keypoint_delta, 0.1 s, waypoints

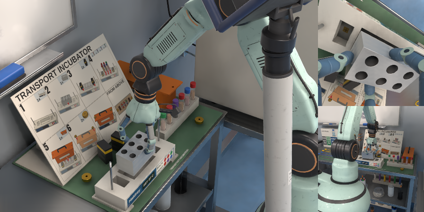R -54 980 1132, -11 99 -7, -52 -11 -84, 58, tips 0 -37 145, 36 18 146, -31 15 146. Base. Camera 1884, 0 60 80, 100 0 0

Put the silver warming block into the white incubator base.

R504504508485500474503496500t500517495i456487479m543488477 B500500500
